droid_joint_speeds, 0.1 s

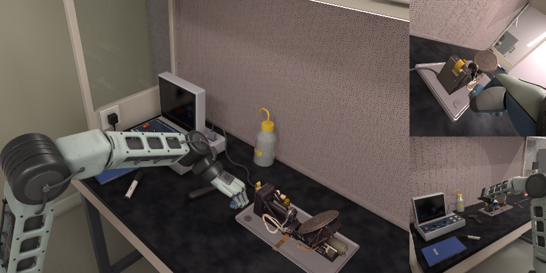R joints 58 14 40 103 -65 57 99, 775 -432 73, 7 -20 -98, 8 -98 21, 0, tips 31 53 73, 13 50 107, 5 39 75, -9 38 77, -23 41 75. Camera 63 -787 837, 69 46 -56, 56 -83 1

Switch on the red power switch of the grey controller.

[0.00, 0.00, 0.00, 0.00, 0.00, 0.00, 0.00, 1.00, 0.015, 0.005, 0.000, 0.004, -0.016, -0.012, 0.000, 0.000, 0.000, 0.000, 0.000, 0.000, 0.000, 0.000, 0.000]
